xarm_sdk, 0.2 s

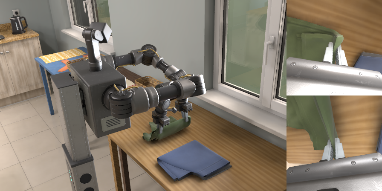R 378 13 851, -3 18 -98, 13 -97 -18, 8. L 578 42 852, 9 -7 -99, 13 -99 8, 9. Base. Camera -328 -1396 1836, 36 83 -43, 90 -43 -8
right.set_servo_cartesian([378.5, 13.2, 851.2, -169.4, 0.2, 7.6])
right.set_gripper_position(59)
left.set_servo_cartesian([577.6, 41.8, 852.0, 175.5, -4.7, 8.0])
left.set_gripper_position(73)
base.move(0.0, 0.0, 0.0)

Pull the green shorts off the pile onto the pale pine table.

right.set_servo_cartesian([380.9, -5.5, 831.6, -171.9, 0.3, 7.5])
right.set_gripper_position(37)
left.set_servo_cartesian([580.4, 22.9, 831.8, 174.0, -4.9, 8.1])
left.set_gripper_position(42)
